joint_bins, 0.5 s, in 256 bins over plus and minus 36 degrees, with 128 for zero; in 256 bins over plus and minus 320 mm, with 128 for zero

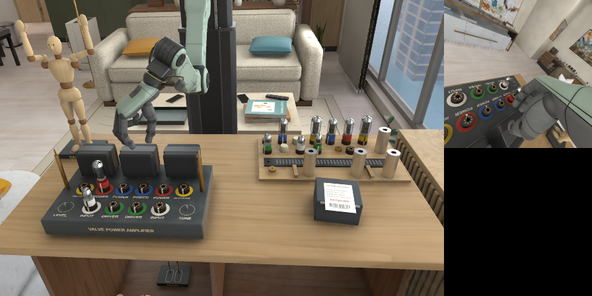R joints 3 28 102 -32 -104 42, 671 -128 197, 2 -2 -100, 49 -87 2, 31, tips 19 31 149, 31 81 150, 8 81 150, -13 49 79. Torso joints 660. Base. Camera 1511 185 703, -84 -7 -53, -6 100 -4

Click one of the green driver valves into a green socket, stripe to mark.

82 90 186 132 111 105 67 128 128 128 128 128 128 128 128 128 128 128 128 128 128 128 128
